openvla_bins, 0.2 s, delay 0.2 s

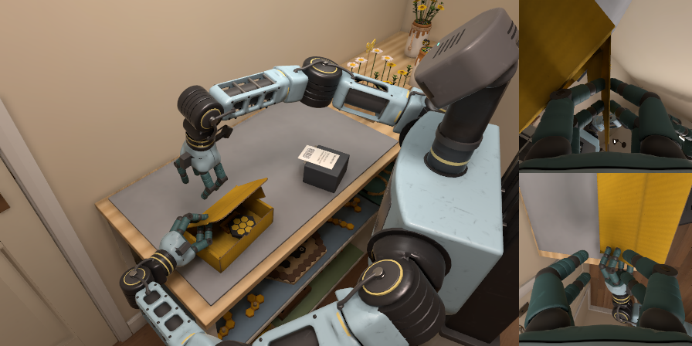R -137 22 852, -12 65 75, 76 55 -35, 45, tips 19 -31 131, 19 31 132, -19 31 131, -19 -31 131. L -143 124 922, 50 -53 69, -57 -80 -20, 0, tips 18 9 128, 19 -6 127, -19 -7 128, -19 9 128. Base. Camera 846, 0 -73 -69

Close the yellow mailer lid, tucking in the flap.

140 145 129 128 127 127 105 128 128 128 128 128 128 128 128 128 128 128 128 128 129 128 128 128 128 0 128 128 128 128 128 128 128 128 128 128 128 128 128 128 128
